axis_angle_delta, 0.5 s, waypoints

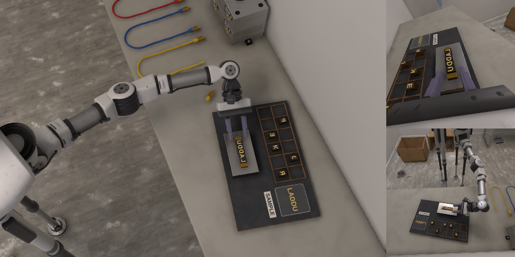R 827 -325 917, -45 -71 -54, -85 53 0, 40. Camera 274 -729 2444, 27 31 -91, 74 -67 -1

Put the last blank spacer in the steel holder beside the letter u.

position: -2.3 1.1 9.8; rotation: 0.87 -0.49 -0.12 0.1; gripper: 11.0
